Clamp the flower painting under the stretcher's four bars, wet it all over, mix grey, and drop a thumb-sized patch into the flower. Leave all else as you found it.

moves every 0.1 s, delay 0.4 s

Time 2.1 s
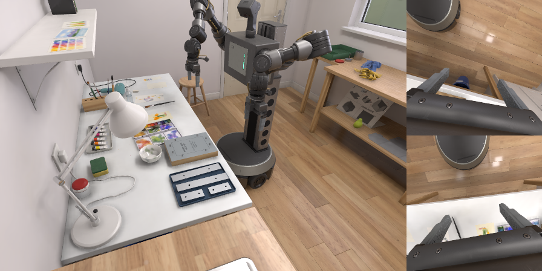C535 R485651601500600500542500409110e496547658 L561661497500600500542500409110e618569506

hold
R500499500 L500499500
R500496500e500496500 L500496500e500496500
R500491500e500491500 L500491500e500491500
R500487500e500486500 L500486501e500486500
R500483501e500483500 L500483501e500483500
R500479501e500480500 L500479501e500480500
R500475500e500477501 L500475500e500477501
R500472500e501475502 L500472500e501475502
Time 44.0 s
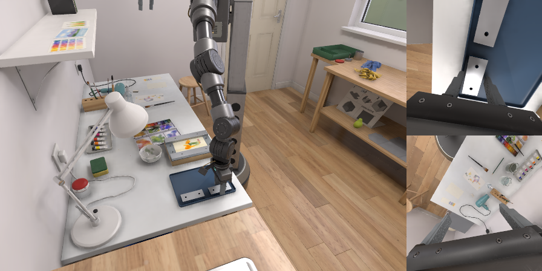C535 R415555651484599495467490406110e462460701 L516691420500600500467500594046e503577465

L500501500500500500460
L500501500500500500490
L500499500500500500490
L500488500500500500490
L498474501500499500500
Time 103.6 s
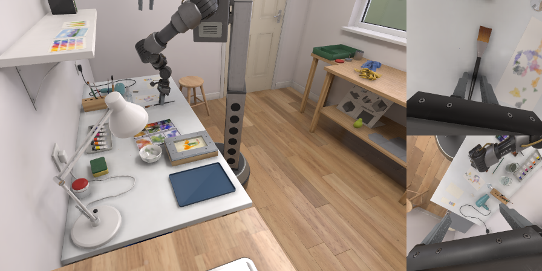C535 R414555651484599495467490406110e462460701 L428693612478597490459500591028e426592570

L501479501
L503469495501498500500
L507466484502495499500e484480487
L512471469503491499500e481474482
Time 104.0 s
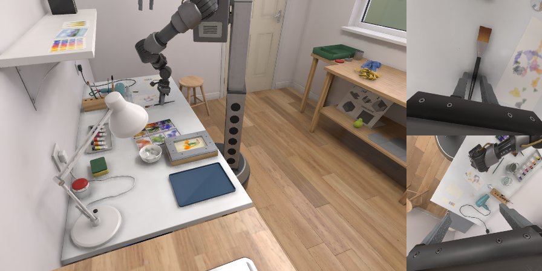C535 R414555651484599495467490406110e462460701 L428693612478597490459500591028e426592570

L518478457503487499500e483478473
L522487449503485498500e492494459
L524491446504484498500e498502450
L524493445504484498500
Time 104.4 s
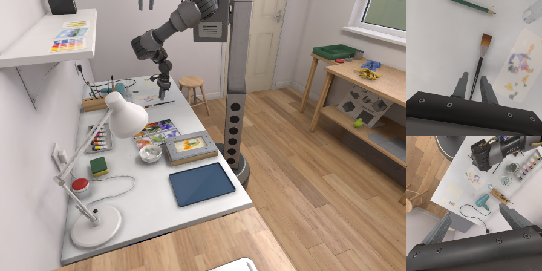C535 R414555652484599495467490406110e462460701 L430681609478597491455498589028e422588567

L524494445504484498500
L524496446503484498500
L524498447503484498500
L524499447503484498500
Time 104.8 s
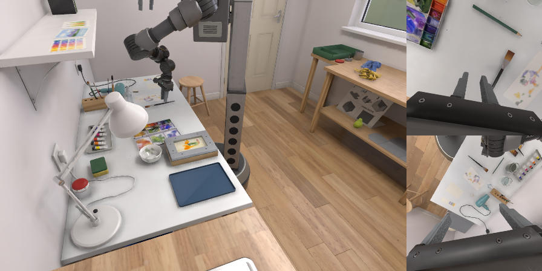C535 R414555651484599495467490406110e462460701 L438676590482598493438494579028e418583552

L524499447503485498500
L524500446503485498500e530493428
L524500446503484498500
L524501446503484498500
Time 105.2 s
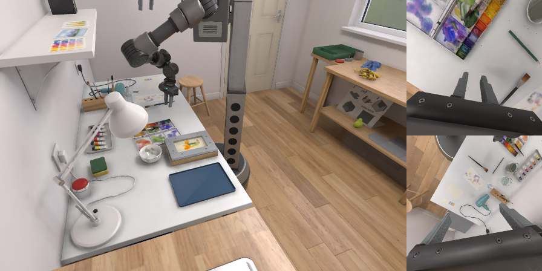C535 R414555651484599495467490406110e462460701 L448674568486599494423493563028e421584530

L525500447503484498500
L525500447503484498500
L523500448503484498500
L523500447503485498500
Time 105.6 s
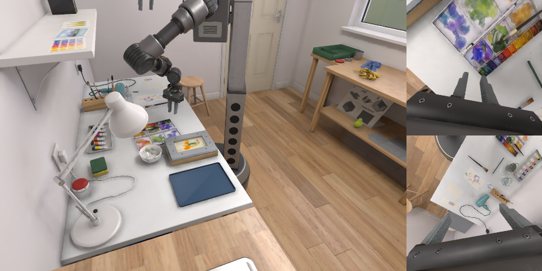C535 R414555651485599495467490406110e462460701 L457674547489599495411493545028e432582503

L522500447503485498500
L523500447503484498500
L523500448503484498500
L523499447502484498500
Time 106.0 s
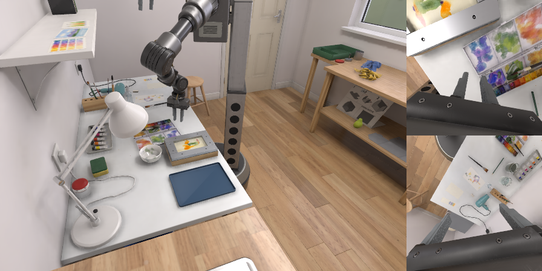C535 R415555651484599495467490406110e462460701 L466674526493600496403495524028e457573474

L523498448502485498500
L520498455502487498500
L516498465501489498500
L510499479501493499500
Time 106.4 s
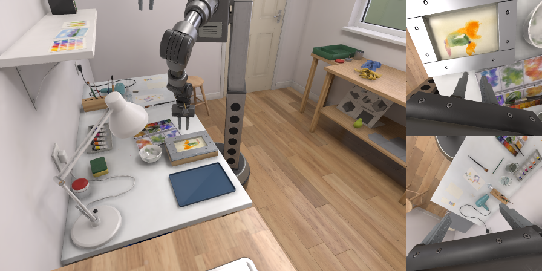C535 R414555651484599495467490406110e462460701 L475674505497600498400497502028e477559461

L505499490
hold
L500500500
hold
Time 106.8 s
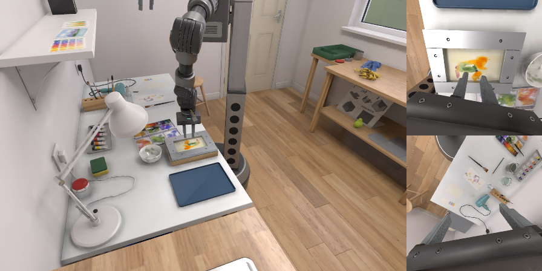C535 R415555651484599495467490406110e462460701 L482674488500600500401500485028e487549457

hold
hold
hold
L498514501500498500508
